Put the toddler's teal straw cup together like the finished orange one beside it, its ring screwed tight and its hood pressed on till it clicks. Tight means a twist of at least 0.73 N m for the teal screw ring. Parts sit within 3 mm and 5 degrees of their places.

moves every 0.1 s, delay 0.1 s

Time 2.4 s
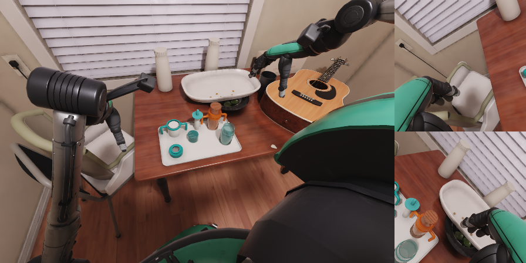C551 R556566350500600501448500585096t515488623i521606624m504606625r487607622l472604602e610497259 L450582312500600500553500415096t515512623i521394624m504394625r487393622l472396602e442595236 E468547

hold
B500500497
B501500489
B502499478
B503499467
B503498456
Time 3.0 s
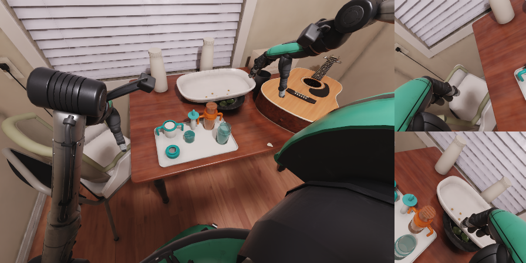C551 R556566350500600501447500585096t515488623i521606624m504606625r487607622l472604602e610497260 L450582312500600500553500415096t515512623i521394624m504394625r487393622l472396602e442595235 E468547

B504498446
B505498438
B505498431
B505497424
B506497420
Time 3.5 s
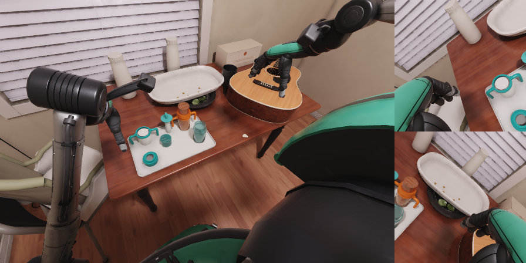C551 R556566350500600500448500585096t515488623i521606624m504606625r487607622l472604602e609497261 L450582312500600500553500415096t515512623i521394624m504394625r487393622l472396602e442595234 E468547

B506497417
R500500500 B506497416
B506497417
B506497420
B506497424
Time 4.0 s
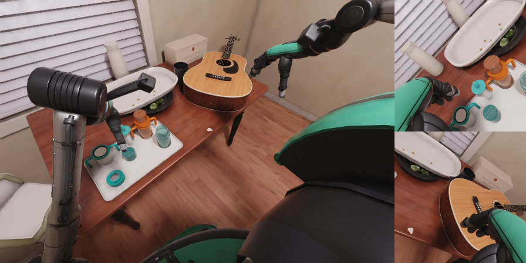C551 R556566350500600500448500585096t515488623i521606624m504606625r487607622l472604602e609497261 L450582312500600500553500415096t515512623i521394624m504394625r487393622l472396602e441595234 E468547

B506497429
B505498436
B504498444
B503499454
B503499464
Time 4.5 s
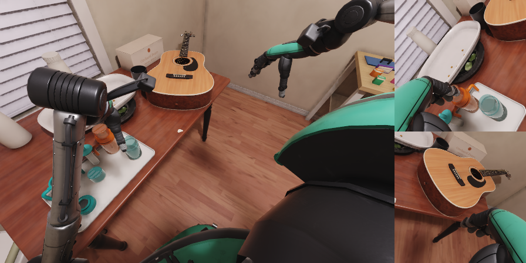C551 R556566350500600501448500585096t515488623i521606624m504606625r487607622l472604602e609497260 L450582312500600500553500415096t515512623i521394624m504394625r487393622l472396602e442595234 E468547

B502499475
B501499487
hold
hold
hold
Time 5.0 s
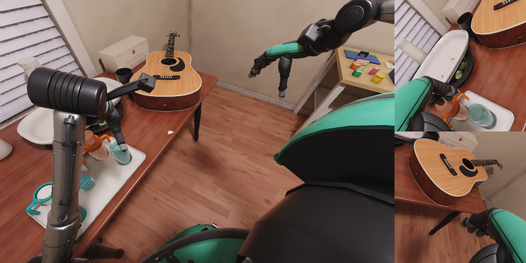C551 R555566350500600500448500585096t515488623i521606624m504606625r487607622l472604602e610497259 L450582312500600500553500415096t515512623i521394624m504394625r487393622l472396602e442595236 E468547

E503500
E521501
E551502
E586503
E614504
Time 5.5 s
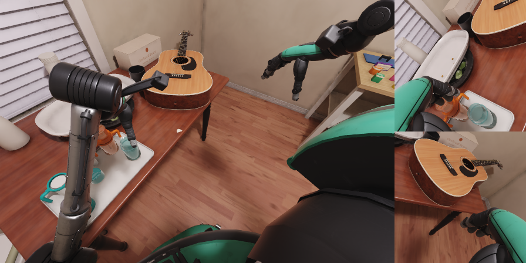C551 R569566343500600500457500590096t515488623i521606624m504606625r487607622l472604602e613497247 L460582317500600500543500410096t515512623i521394624m504394625r487393622l472396602e443595242 E474547

E627504
E622504
E598503
E562502
hold
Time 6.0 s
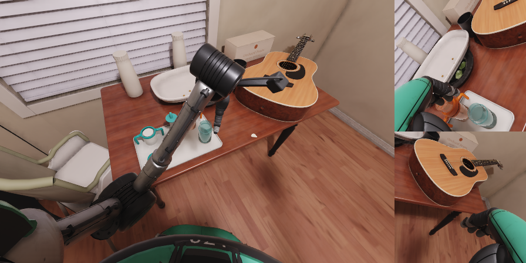C553 R622566285500600500515500599096t515488623i521606624m504606625r487607622l472604602e605497180 L517581323500600500486500401096t515512623i521394624m504394625r487393622l472396602e461594271 E508548

hold
hold
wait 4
Lr500502500
Li501500500m501500500r500520501l501508504
Li502500500r501552487l503537506
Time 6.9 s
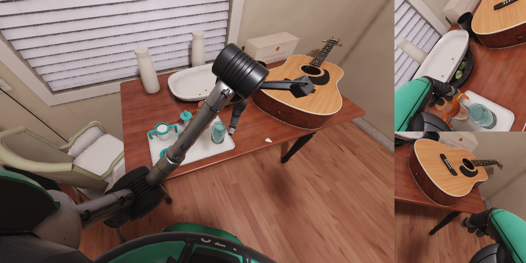C553 R625565276500600500521500598096t515488623i521606624m504606625r487607622l472604602e601497173 L523581322500600500479500402096t515512623i521394624m504394625r487395622l472396602e464594273 E512548

Li502500500m502500500r502562457l507561486
Lr502541447l506553460
Ll504526456
Lr501501488l500503474
Lr500500498l500500492
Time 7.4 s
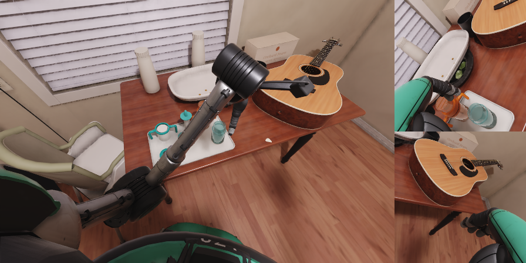C553 R625565276500600500521500598096t515488623i521606624m504606625r487607622l472604602e601497173 L523581322500600500479500402096t515512623i523394624m506394625r490460569l479462567e464594273 E512548

Lr500500498l501500498
Rr500499500 Lr500499496l501500496
Ri501500500m501500500r500480501l501492504 Lr500500498l500499497
Ri502500500m502500500r501448487l503463506 Lr500500499l500500498
Ri502500500r502438457l507439486 Ll500500499
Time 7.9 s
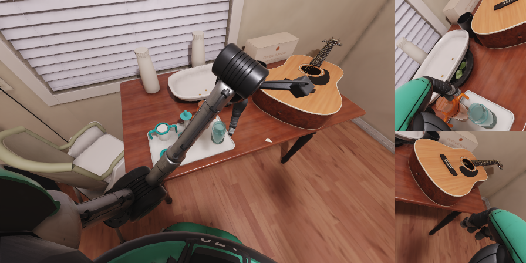C553 R625565276500600500521500598096t515488623i522605624m505606625r487593623l472599605e601497173 L523581322500600500479500402096t515512623i523394624m506394625r490460566l479461560e464594273 E512548

Rr502459447l506447460
Rl504474456
Rr501499488
Rr501500498l500501489
R499500501t500502501i500494501m500497500r500500497l500501495 L499500500t500497501i500506501m500503500
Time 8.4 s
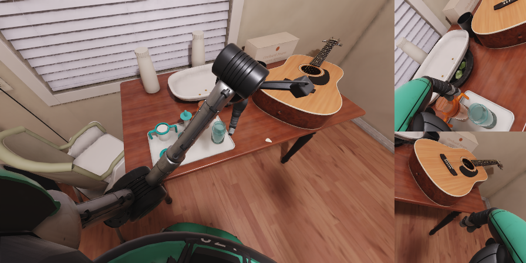C553 R625565276500600500521500598096t515488623i523606624m506606625r490540570l478538564e601497173 L523581322500600500479500402096t515512623i523394624m506394625r490460566l479461559e464594273 E512548

R494504504501501503500t500508501i500489501m500492500 L493504503t500492501i500508501m500508500
R488509508502501506500t500511501i501487501m500488500 L485509506t500490501i501507501m500510500e483504501
R480516513504502510500t500512501i501495500m500488500 L476515511500499500500t500495500i501504500m500505500e467504506
R473520518505503512500t500505500i500496500m500495500 L468519515500498500500t500499500i500501500m500501500e454503508
R468524522506504514500i499500500 L461522517t500493501i500505500m500504500r500500499l500500499e445501507
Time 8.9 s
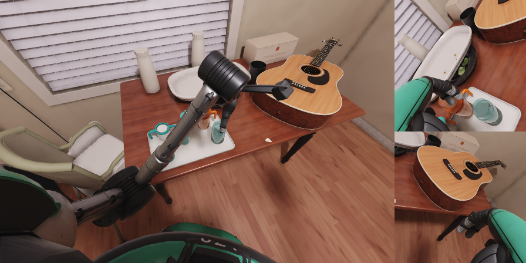C553 R619570281490599504524498597078t515500625i524593626m506593625r490540567l478539560e604498175 L516585325500600500480500402085t515503624i524404626m506403625r490460566l479461559e457595274 E512548

R466527523507504516500t500508500i500495500m500497500r500501498l501500499 L458524518500498500500t500498500i500501500m500502500l501500500e447502498
R465528524507504517500t500502500i500499500m501498500r500500499l501500500 L457525518t500494500i500502500m500502500
R466527523507504516500t500507500i500497500m500496500r500500499 L458525518500498500500t500502500i500498500m500499500l500500501
R470524520506504514500t500498500i500501500m501500500r500500501 L462522516i500499500
R474521518505503513500i500501500 L467519514500499500500
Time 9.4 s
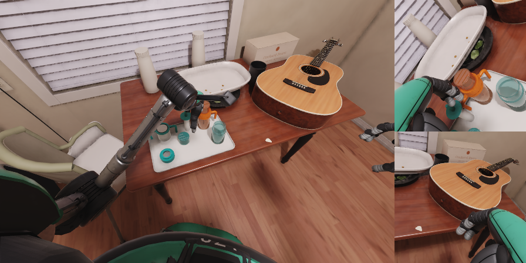C553 R601584293464592517531495595068t515506625i523589626m506590625r490540566l479539559e613502185 L495598335500600500483500401080t515500625i524405626m506405625r490460566l479461560e433597272 E512548

R476519517505503512500m500501500e514512523 L470518513500499500500
R477519516505503511500t500498500e516531512 L470518513
R476519515505503512500e516547504 L470517513501498500500
R477518516505503511500e514553502 L471517512
R477518516505503511500 L472517511
